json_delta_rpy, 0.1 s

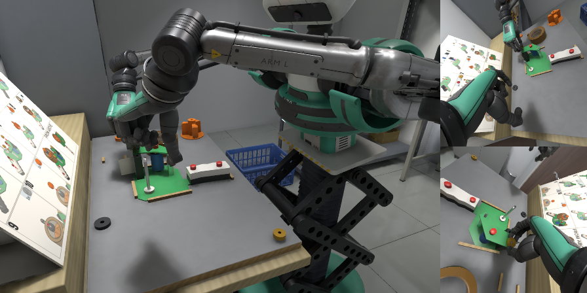R 547 -104 112, 0 -1 -100, 23 97 -1, 17, tips 15 31 124, 24 64 125, 6 63 125, -10 40 61, -21 40 55. L 526 199 213, 1 -1 -100, -35 94 -1, 37, tips 15 -11 113, 15 -83 114, 7 -44 74, -10 -40 66, -21 -39 60. Base. Camera 587 643 440, -33 -84 -43, -93 37 -1

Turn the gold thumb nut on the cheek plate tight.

{"right": {"position": {"x": -0.6, "y": 0.0, "z": 0.1}, "rotation": {"roll": 0.1, "pitch": 0.2, "yaw": -9.6}, "grip": 0.02, "little": {"little_x": -0.6, "little_y": 0.0, "little_z": -1.7}}}
